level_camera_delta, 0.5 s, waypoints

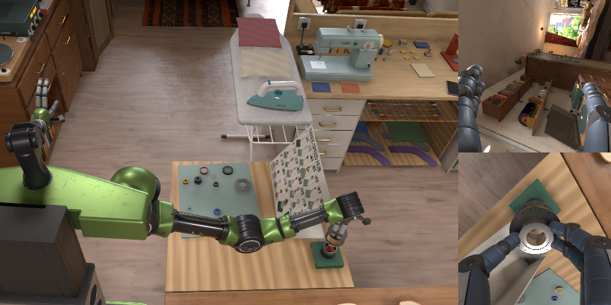R 493 1258 862, 0 100 0, -50 0 -86, 35, tips 0 -26 145, 12 26 146, -12 26 147. L -628 1027 1281, 3 -32 95, 1 95 32, 126, tips 0 75 145, 12 -74 147, -12 -74 147. Base. Camera 2203, 5 71 70, 100 -7 0

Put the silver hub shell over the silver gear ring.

R501557501500500500485t500516494i500487496m500486496 L500500500500500500500 B500500500
